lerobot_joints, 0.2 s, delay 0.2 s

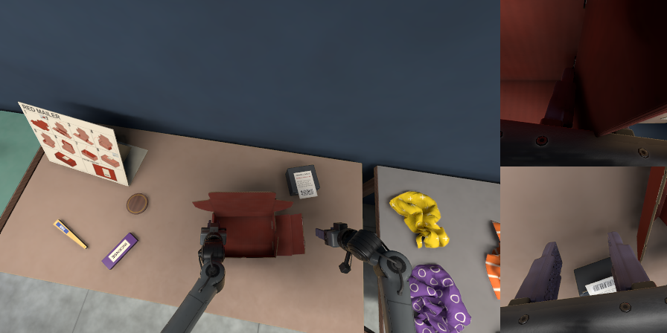R joints -27 9 14 106 -53 -54 40, 292 -279 128, 26 19 -95, -8 98 18, 52. L joints -20 0 -27 78 33 -27 -3, 332 153 29, 55 15 -82, 0 98 17, 22. Torso joints 669. Base. Head 0 69. Camera 216 0 996, 36 0 -93, 0 -100 0
{"right_j1.pos": -27.2, "right_j2.pos": 9.3, "right_j3.pos": 14.5, "right_j4.pos": 105.9, "right_j5.pos": -52.5, "right_j6.pos": -54.4, "right_j7.pos": 39.9, "right_grip.pos": 55, "left_j1.pos": -19.8, "left_j2.pos": 0.3, "left_j3.pos": -26.7, "left_j4.pos": 78.5, "left_j5.pos": 32.8, "left_j6.pos": -26.6, "left_j7.pos": -3.5, "left_grip.pos": 23, "t1.pos": 668.9, "forward.pos": 0.0, "left.pos": 0.0, "turn_left.pos": 0.0, "pan.pos": 0.0, "tilt.pos": 68.8}

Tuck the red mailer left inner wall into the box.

{"right_j1.pos": -27.1, "right_j2.pos": 9.3, "right_j3.pos": 14.9, "right_j4.pos": 106.2, "right_j5.pos": -53.3, "right_j6.pos": -54.6, "right_j7.pos": 40.5, "right_grip.pos": 55, "left_j1.pos": -18.2, "left_j2.pos": -0.4, "left_j3.pos": -26.7, "left_j4.pos": 73.8, "left_j5.pos": 33.0, "left_j6.pos": -23.1, "left_j7.pos": -2.3, "left_grip.pos": 39, "t1.pos": 667.3, "forward.pos": 0.0, "left.pos": 0.0, "turn_left.pos": 0.0, "pan.pos": 0.0, "tilt.pos": 68.8}
